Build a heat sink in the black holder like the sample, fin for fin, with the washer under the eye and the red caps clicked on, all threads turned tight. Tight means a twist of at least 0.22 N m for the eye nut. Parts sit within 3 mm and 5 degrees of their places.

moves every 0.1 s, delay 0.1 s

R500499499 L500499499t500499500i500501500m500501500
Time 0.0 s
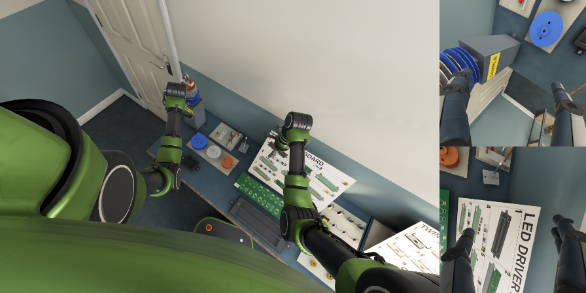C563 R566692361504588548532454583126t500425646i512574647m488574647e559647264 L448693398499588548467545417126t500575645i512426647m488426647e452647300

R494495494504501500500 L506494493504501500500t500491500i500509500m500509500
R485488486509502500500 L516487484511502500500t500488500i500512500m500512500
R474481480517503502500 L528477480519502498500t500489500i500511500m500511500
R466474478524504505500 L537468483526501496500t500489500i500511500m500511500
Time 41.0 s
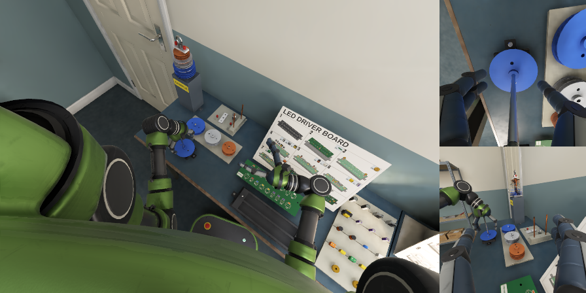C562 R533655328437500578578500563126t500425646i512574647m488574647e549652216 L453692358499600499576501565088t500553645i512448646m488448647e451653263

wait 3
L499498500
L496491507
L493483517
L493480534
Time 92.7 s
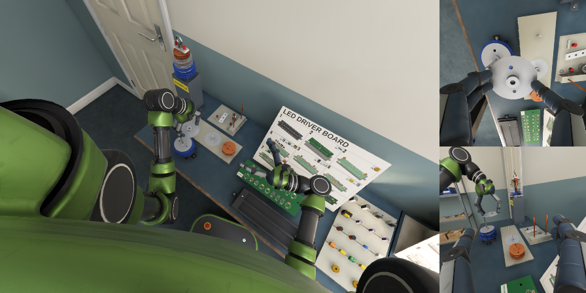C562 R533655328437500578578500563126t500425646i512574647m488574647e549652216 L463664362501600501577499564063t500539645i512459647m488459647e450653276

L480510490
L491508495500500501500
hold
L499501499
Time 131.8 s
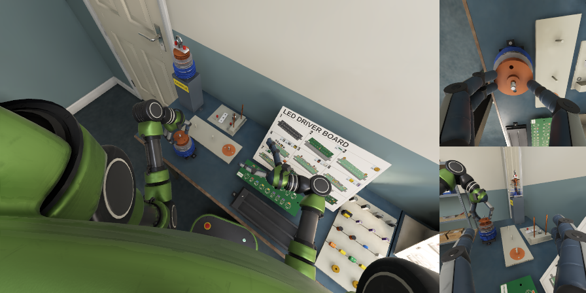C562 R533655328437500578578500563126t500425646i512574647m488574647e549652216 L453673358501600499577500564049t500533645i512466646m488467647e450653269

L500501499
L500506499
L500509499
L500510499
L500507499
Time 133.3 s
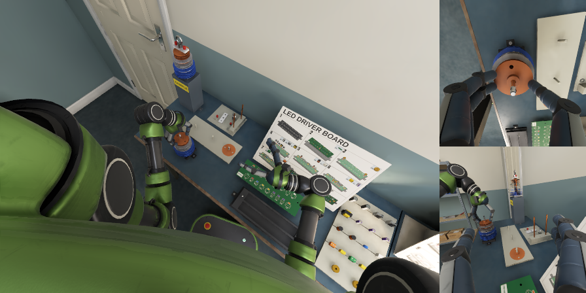C562 R533655328437500578578500563126t500425646i512574647m488574647e549652216 L454677358501600499577500564054t500536645i512465647m488465647e451653268

Lt500504500i500498500m500498500
Lt500501500
Lt500499500
hold
L501498498
L507491494
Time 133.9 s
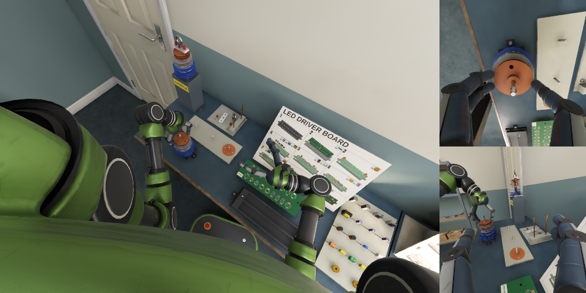C562 R533655328437500578578500563126t500425646i512574647m488574647e549652216 L454677358501600499577500564061t500540645i512461647m488462647e451653268

L516483488
L532482483
L548488481
L559502486
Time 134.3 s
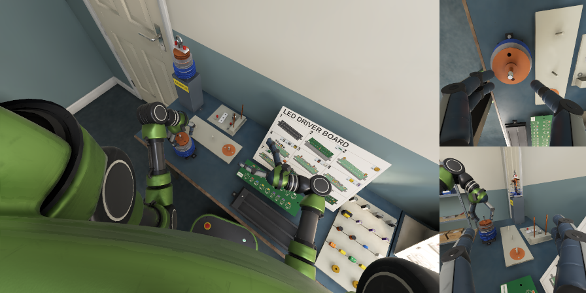C562 R533655328437500578578500563126t500425646i512574647m488574647e549652216 L459673354501600499577500564061t500539645i512461647m488462647e451653266

L564516494
L566526501
L566530506501500500500
L566532507
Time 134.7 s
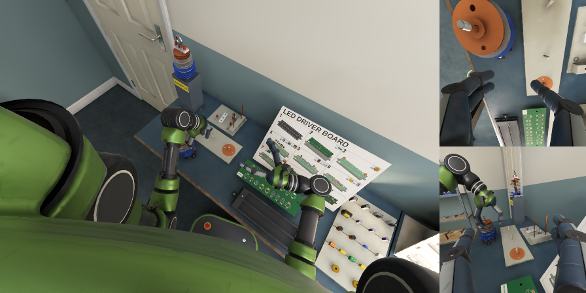C562 R533655328437500578578500563126t500425646i512574647m488574647e549652216 L478677353500600499577501564061t500539645i512461647m488462647e450653264

L566532508
L565533507
L561532507
L549532505
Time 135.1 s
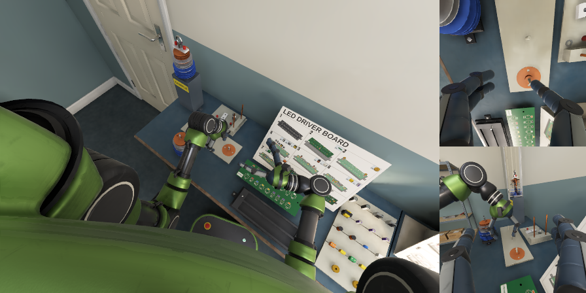C562 R533655328437500578578500563126t500425646i512574647m488574647e549652216 L498687356499600499577501564061t500539645i512462647m488462647e451653268

L534529504501500499500
L519521502
hold
hold
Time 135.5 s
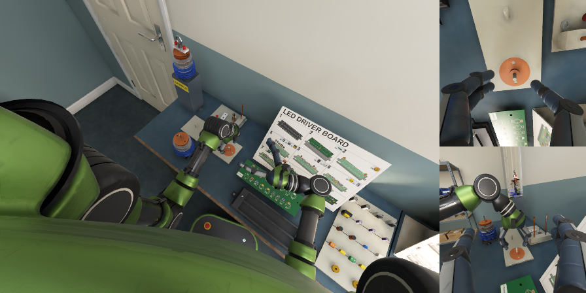C562 R533655328437500578578500563126t500425646i512574647m488574647e549652216 L509695357500600499577501564061t500539645i512462647m488462647e453653272

hold
hold
L500511499
L499521499
L499526499
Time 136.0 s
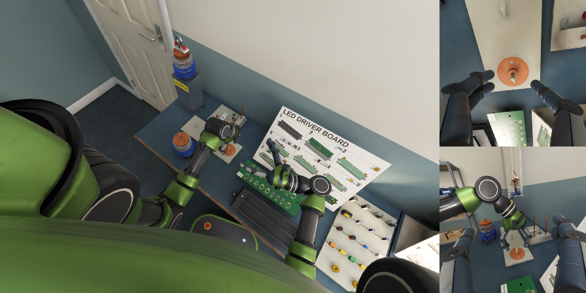C562 R533655328437500578578500563126t500425646i512574647m488574647e549652216 L509697357500600500577500564061t500539645i512462647m488462647e453653272

L499524499
L500516499
hold
hold
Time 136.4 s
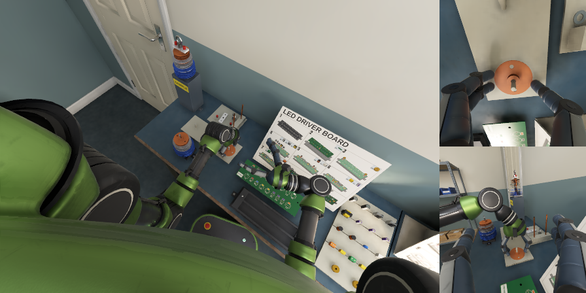C562 R533655328437500578578500563126t500425646i512574647m488574647e549652216 L509704357500600500577500564061t500539645i512462647m488462647e453653271

Li500501500
hold
hold
Lt500492500i500509500m500509500
Lt500488500i500512500m500512500
